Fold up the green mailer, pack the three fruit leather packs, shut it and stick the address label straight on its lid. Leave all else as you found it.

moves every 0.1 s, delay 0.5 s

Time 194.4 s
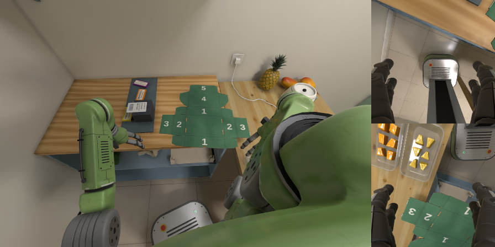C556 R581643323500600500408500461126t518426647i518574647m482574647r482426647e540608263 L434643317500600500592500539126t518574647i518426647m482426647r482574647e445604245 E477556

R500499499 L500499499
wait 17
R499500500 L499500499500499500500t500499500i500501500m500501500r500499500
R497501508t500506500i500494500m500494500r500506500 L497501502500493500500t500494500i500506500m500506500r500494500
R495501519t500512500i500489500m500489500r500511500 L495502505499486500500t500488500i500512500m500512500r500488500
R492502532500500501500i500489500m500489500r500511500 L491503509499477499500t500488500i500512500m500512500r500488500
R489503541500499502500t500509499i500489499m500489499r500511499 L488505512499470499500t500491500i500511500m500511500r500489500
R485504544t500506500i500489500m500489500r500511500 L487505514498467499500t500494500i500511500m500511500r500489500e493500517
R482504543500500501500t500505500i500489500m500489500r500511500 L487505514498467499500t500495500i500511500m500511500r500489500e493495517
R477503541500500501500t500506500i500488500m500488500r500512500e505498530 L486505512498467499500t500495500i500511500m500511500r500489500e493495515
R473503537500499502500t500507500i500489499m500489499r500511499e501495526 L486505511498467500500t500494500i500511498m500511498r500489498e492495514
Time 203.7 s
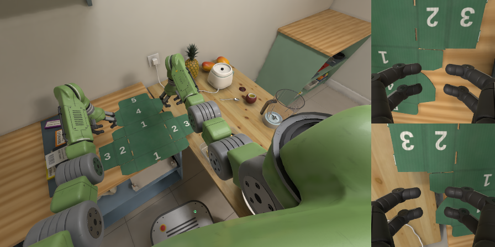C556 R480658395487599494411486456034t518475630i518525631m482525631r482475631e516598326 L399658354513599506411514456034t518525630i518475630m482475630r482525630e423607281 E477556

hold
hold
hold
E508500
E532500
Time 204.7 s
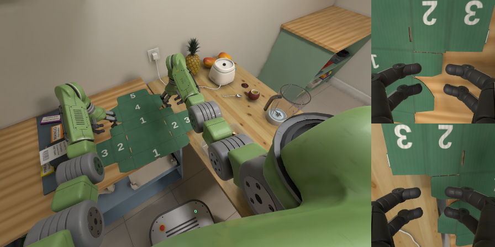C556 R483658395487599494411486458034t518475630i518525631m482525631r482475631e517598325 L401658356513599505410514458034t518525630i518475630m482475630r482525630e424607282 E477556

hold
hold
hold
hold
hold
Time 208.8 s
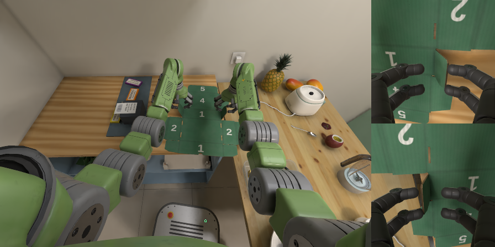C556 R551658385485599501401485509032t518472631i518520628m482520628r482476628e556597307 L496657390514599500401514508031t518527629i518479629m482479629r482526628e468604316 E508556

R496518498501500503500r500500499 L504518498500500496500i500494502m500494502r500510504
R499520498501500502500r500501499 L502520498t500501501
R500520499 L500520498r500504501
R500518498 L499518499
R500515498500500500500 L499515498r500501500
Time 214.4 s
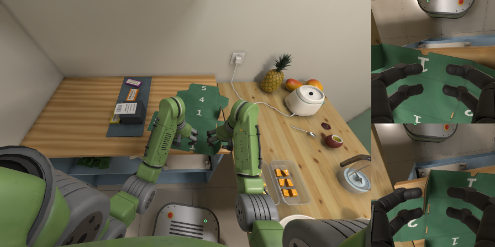C556 R537658330479598501403479508036t518477630i518528630m482528630r482474630e550621256 L500658333520598498402520508034t518526630i518476630m482476630r482525629e460629270 E508556

R500518499 L499519499
R500515499 L499514499
R500508499 L500507499
L500502499
hold
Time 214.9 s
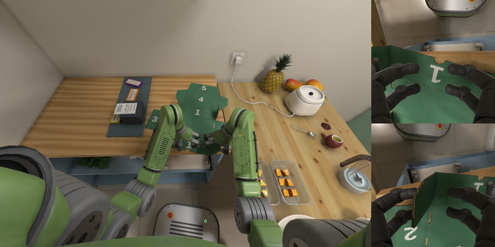C556 R534668331472596502404472508040t518472630i518528630m482528630r482472631e550627255 L503668333528596498404528508040t518528631i518472631m482472631r482528631e459635268 E508556

hold
hold
hold
R500500500
R501500500
Lr500501500
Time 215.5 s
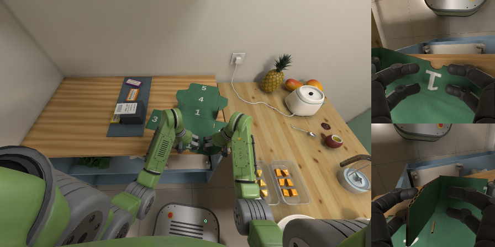C556 R534673331472596502404472508040t518472630i518528630m482528630r482472630e550629254 L503673334528596498404528508039t518528630i518472631m482472631r482528630e459636267 E508556

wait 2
R501498499500501499500t500502500i500499500m500499500r500502500 L497497501500501500500t500498500i500502499m500502499r500498500
R502497498500503498500t500504500i500495499m500495499r500505499 L494493503500502500500t500496499i500506498m500506498r500495498
R503495498500504497500t500501500i500499500m500499500r500501500 L488493506500504500500t500494498i500509497m500509497r500491497
R504494497500505497500t500503500i500496499m500496499r500504499 L484495508500506500500t500500501i500500501m500500501r500500501
R504493497500506497500t500499501i500501501m500501501r500499501 L483497509500506500500t500502501r500503502
R504493497499506496500 L483499510500506500500i500495502
R505493498499505496500t500498500 L483501510500506500500
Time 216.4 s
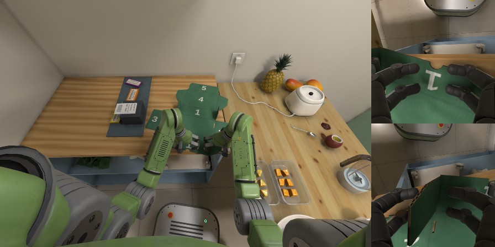C556 R535673331473596502404473509040t518472630i518528630m482528630r482472630e550629254 L503672334527596498404528509039t518528631i518472631m482472631r482528630e459636267 E508556

R504495498499504497500r500499500 L484503509500506500500m500499500
R503496498500503498500 L489508505
R501496498500502498500 L495511502
R496492499500501498500 L498507500
R490488501499501498500
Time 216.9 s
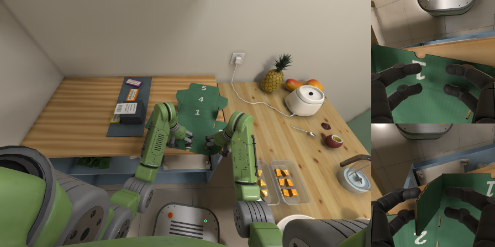C556 R537670330479598504404479518035t518475631i518526630m482526630r482475631e550628253 L495670338527596495406528518035t518526631i518475631m482475631r482526631e458634271 E508556

R486487504 L500505499t500502502
R482487506 Lt500503502
R478489505500500501500
R477492505501500502500
R478496505501500504500 L500505499500501498500t500504502
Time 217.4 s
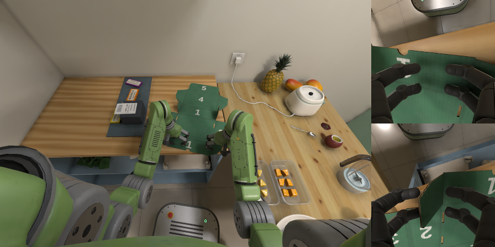C555 R538667330484599505404483523037t518474630i518526631m482526631r482474631e549628253 L490673342526596494406527523035t519525629i518474631m482474631r482526630e457634274 E508556

R479500505501499506500 Lr500502501
R482505504502499506500
R487509503502500505500 Lt499504503
R493512502501501504500 Lt499505503
R497514501500500503500
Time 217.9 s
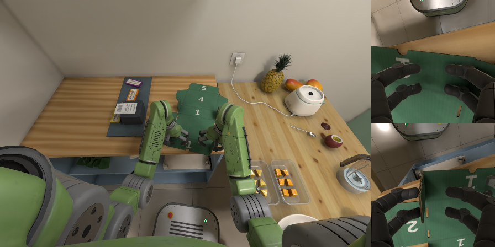C555 R528661332484599504404483524037t518473630i518526631m482526631r482473631e547625258 L490673342525597494406526522035t519525630i518474631m482474631r482526630e457634274 E508556

R499516501500500502500
R500517500
R500517500
R500515500 L499505499t500505502
R500509500
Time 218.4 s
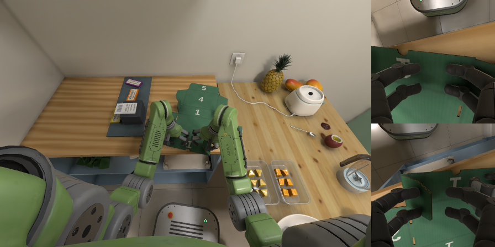C555 R520664334475597507406474523037t518473630i518526631m482526631r482473630e546629259 L490673342525597494406526522036t518526630i518474631m482474631r482526630e457634274 E508556

hold
Rt500499502r500497502
R499504500t500498503r500497503
Rr500496503 L498504500
L495497501
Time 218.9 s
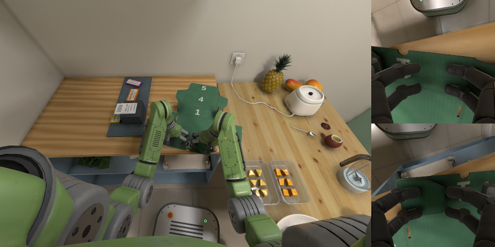C555 R520672335473596507407473523036t518474629i518526631m482526631r482475629e547631257 L490673342525597494406526522036t518526631i518474631m482474631r482527631e457634274 E508556

R499506500t500497503r500496503 L489489502500501500500t501505502
Rr500495503 L482480504t501502500r500499500
R499507500 L476477506500500501500t500497499
Rt500497504r500495504 L472479507501500502500t500496498
Rr500495504 L469483508501500503500
Rr500494504 L466489509500500503500
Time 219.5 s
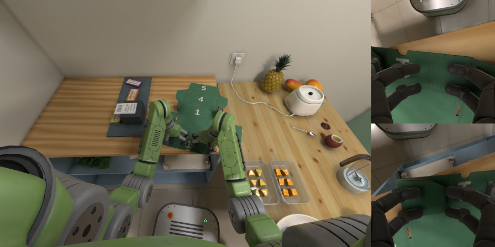C555 R520672335474596507407473524036t518475629i518526631m482526631r482475629e547631257 L489672342526596494406526523040t518530632i518474631m482474631r482527631e457634274 E508556

R500508500t500497504 L467496509
L474507507500500502500
L484514504
Rr500493504 L496513502501500502500
L505508499501500503500
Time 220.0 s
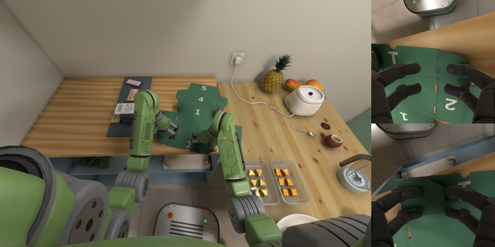C555 R520672335474596507407474524036t518474630i518526631m482526631r482475630e547631257 L475661346522597495406523524037t519527631i518474631m482474631r482527631e455628277 E508556

Rt500496504 L508504499
L508502499500500502500
Rr500492504 L509498498500500502500
L512494497500500502500t499497500r500498499
L516491497500500502500t499496500r500497499
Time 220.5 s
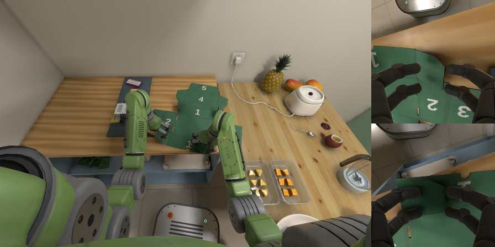C555 R520672335475597507406474524036t519474630i518526631m482526631r482475630e547631257 L466665348520598495405520524037t519527631i518474631m482474631r482527631e452628278 E508556

L519490496t499495500r500496499
L522491494499500500500t500494500r500495499
Rt500498504 L524494494t500496500
L526498493r500493500
L525501494499501497500
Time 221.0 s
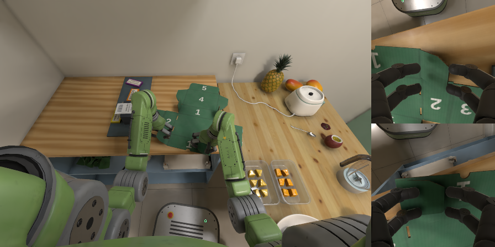C555 R520672335475597507406474524038t519473630i518526631m482526631r482473631e547631258 L469663347515599497404515524040t518530631i518474631m482474631r482529631e455628278 E508556

Rt499497504 L523500496499500495500t500502500r500500501
L520503496498500493500r500502501
L515508497498500492500
L510511498498500493500r500502500
Rt500496504 L506514499499500495500
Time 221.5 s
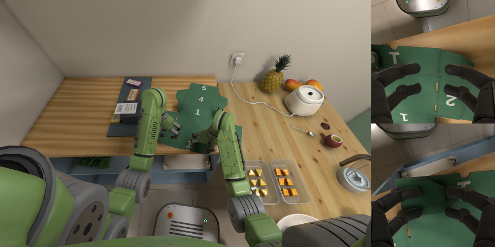C555 R520672335475597507406474523036t519474631i518526631m482526631r482474631e547631258 L480659344513599497404514524034t518524630i518474631m482474631r482525630e457625277 E508556

Rr500492503 L503516500499500496500
L501518500
Rr500491503 L500519500
Rt500496504 L500518500
Rr500492504 L500515501
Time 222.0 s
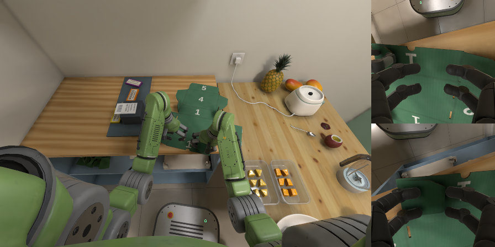C555 R520672335475597507406474524036t518474631i518526631m482526631r482474631e547631258 L488662342525597494406525523036t518526630i518474631m482474631r482526631e458629277 E508556

Rt500496504 L500509501
hold
L500502500
Lt501501501
L499501500t501502501
